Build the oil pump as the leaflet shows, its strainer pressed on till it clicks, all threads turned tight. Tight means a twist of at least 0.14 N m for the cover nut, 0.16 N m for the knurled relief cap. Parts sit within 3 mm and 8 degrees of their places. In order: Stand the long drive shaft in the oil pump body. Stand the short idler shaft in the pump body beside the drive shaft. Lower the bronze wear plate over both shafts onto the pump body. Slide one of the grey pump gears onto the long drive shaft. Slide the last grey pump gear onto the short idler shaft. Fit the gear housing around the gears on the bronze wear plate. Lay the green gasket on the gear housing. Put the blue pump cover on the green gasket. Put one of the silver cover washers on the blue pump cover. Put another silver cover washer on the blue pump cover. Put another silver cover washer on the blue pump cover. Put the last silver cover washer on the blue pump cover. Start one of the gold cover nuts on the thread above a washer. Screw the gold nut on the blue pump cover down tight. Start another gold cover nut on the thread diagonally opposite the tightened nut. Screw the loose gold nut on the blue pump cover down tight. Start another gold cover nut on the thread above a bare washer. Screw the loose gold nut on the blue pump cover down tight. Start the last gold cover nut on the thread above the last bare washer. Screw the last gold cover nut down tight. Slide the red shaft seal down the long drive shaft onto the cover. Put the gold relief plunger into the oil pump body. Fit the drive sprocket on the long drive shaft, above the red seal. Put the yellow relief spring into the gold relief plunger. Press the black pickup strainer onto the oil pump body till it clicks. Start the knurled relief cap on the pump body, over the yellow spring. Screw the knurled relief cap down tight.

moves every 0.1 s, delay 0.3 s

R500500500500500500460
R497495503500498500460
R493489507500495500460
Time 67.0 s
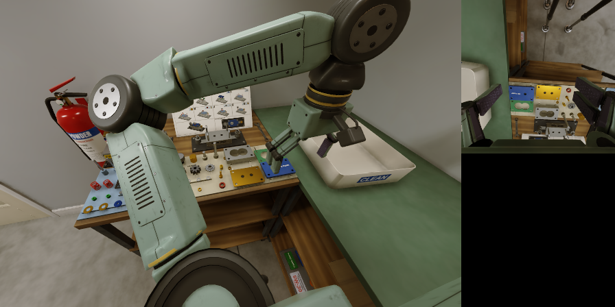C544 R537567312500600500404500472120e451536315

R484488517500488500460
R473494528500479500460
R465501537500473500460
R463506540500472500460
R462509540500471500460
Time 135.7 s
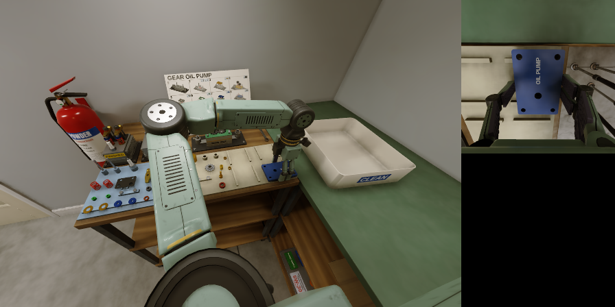C544 R546620350500600500522500402080e459552326

hold
hold
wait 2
R499496500
R498489501
R492481507
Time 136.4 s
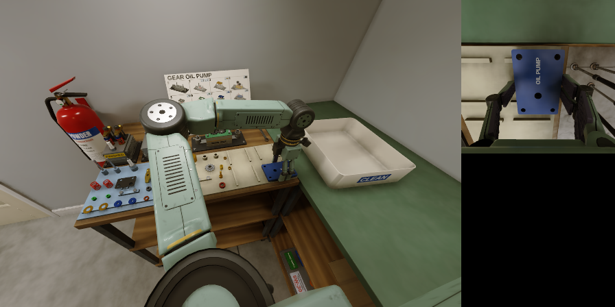C544 R546620350500600500522500402079e459552326

R482475515
R473473521
R468474526
R465477528
R463479530
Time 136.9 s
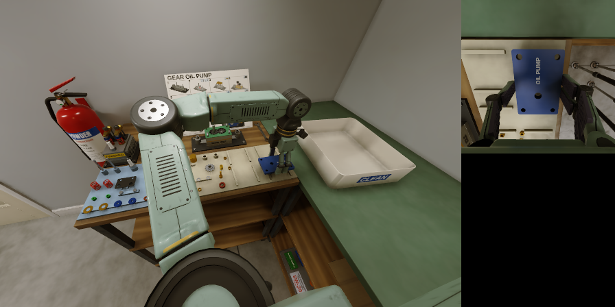C544 R542613353500600500522500402079e457550324

R462482530
R462483530
R462484530
R462485530
R462487531
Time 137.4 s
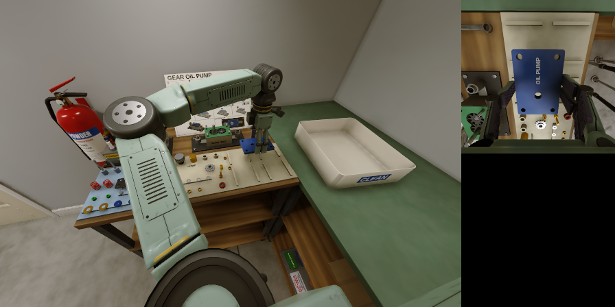C544 R521600370500600499522499402079e448548319

R461488532
R461490532
R461492531
R462496530
R464500529
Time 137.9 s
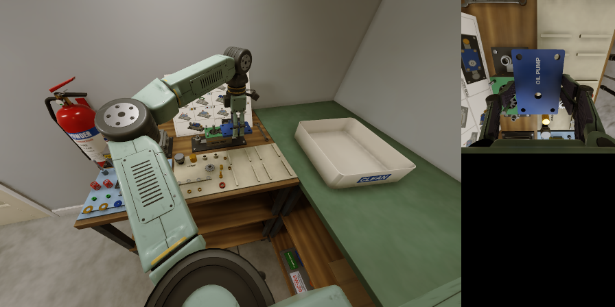C544 R500593387500600499522499402079e445548317

R473506523
R485510513
R494510505
R499506502
R500501501
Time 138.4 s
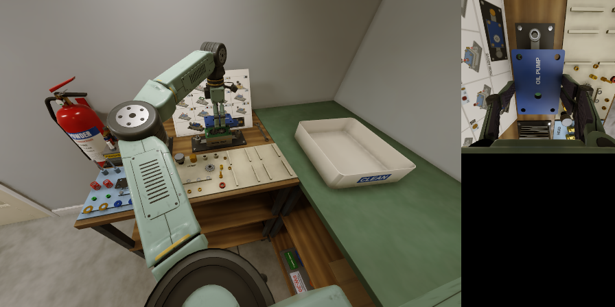C544 R482593401501600499522499402079e448550320

hold
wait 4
R500501500
R500504499
R500506499
R500507500
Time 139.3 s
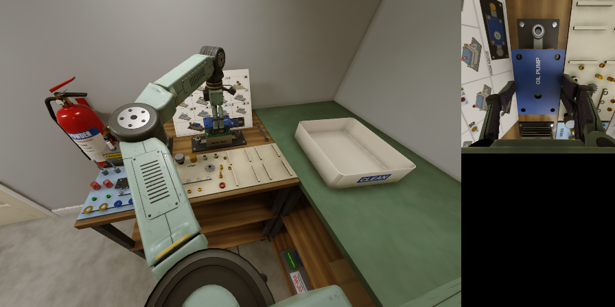C544 R482596402500600500522500402079e447552320

R500512500
R500517500
R500519500
R500517500
R500512499
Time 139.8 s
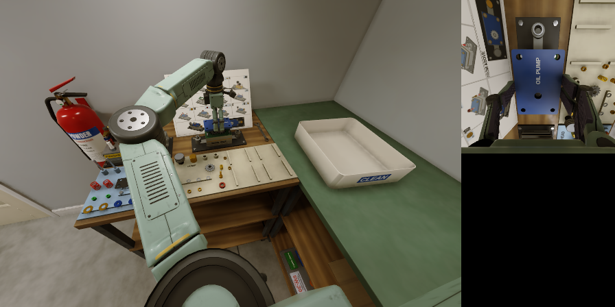C544 R482600402500600500522500402079e446553320

R500506500
R500501500
hold
hold
R500501500500500500510
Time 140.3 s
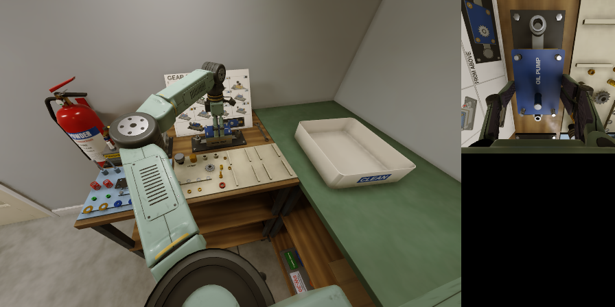C544 R482608402500600500522500402080e445557320

R500501500500500500506
hold
hold
R500496500
R500488500
R500480492
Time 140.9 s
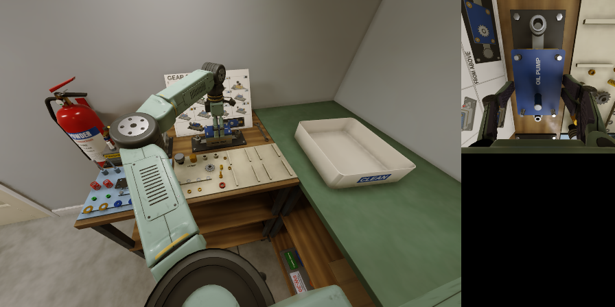C544 R481608402500600500522500402086e445557320

R498474479
R495475465
R494482456
R494490450
R494495447
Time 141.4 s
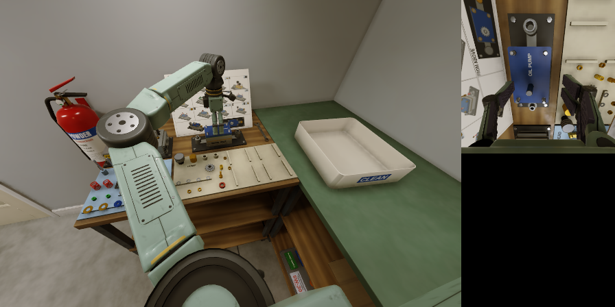C544 R481600397500600500522500402086e442553317

R494499447
R494503448
R494508448
R494512448
R494518451
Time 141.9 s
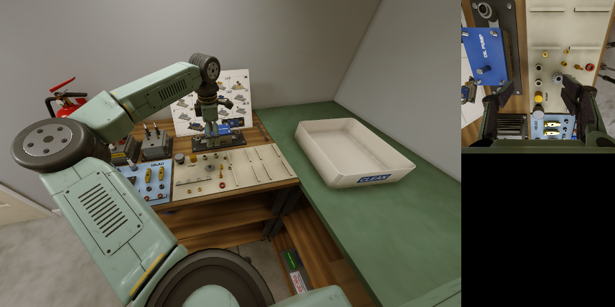C544 R478595369500600501522501402086e426548299

R495523458
R496526469
R498522484
R500515494
hold
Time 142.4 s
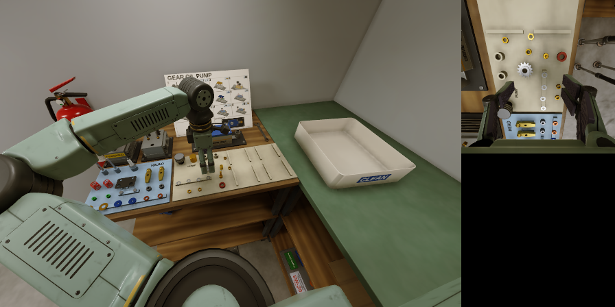C544 R475604344500600501522501402086e414550280

R500502500
hold
hold
hold
hold
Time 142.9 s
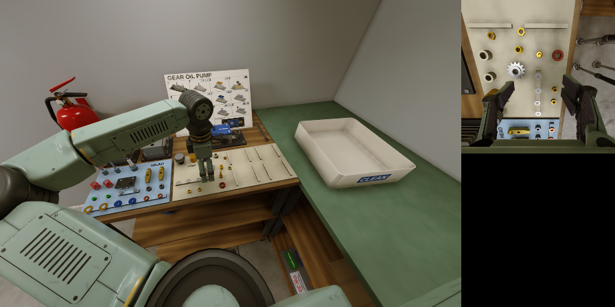C544 R475609342500600500522500402086e411553277

hold
R500504500500500500460
R501508500500500500460
R501510500500500500460
R501509500501500500460
R500508500501500500460
R500509500500500500460
R500509500499500500467
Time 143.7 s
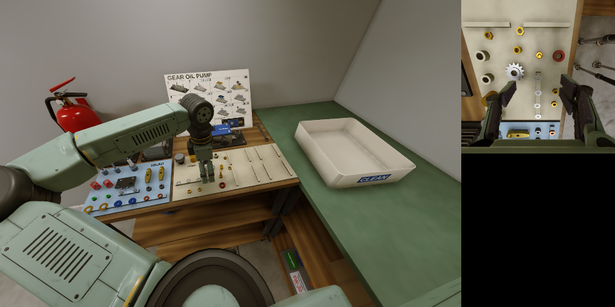C544 R475612342500600500522500402076e411554278

R500509500
R500508500
R500508500
R500507500
R500506500
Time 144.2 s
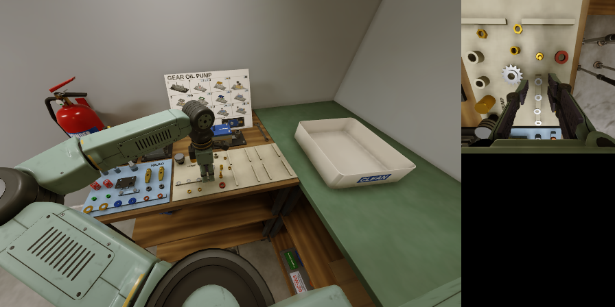C544 R475617342500600500522500402031e411557278

hold
R500501500
hold
hold
R500500500500500500485
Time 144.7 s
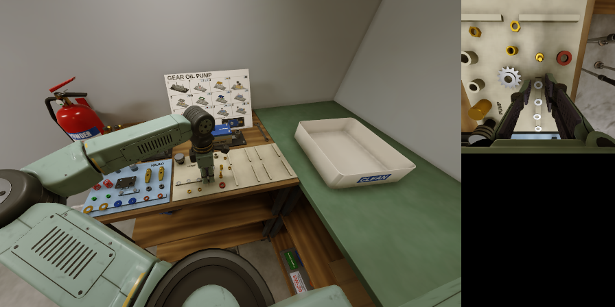C544 R475620342500600500522500402026e411558279

hold
hold
hold
hold
hold
hold
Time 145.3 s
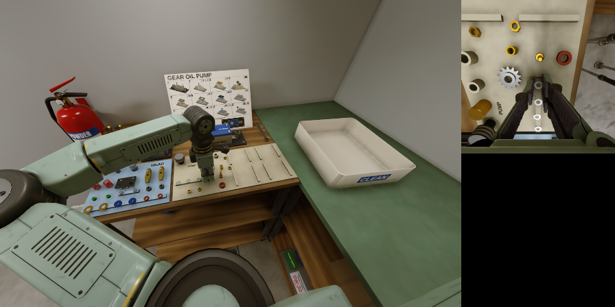C544 R475620342500600500522500402014e411558279

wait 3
R500496501
R501489502
R503482510
R506476522
R508474534500500500500
R510475541
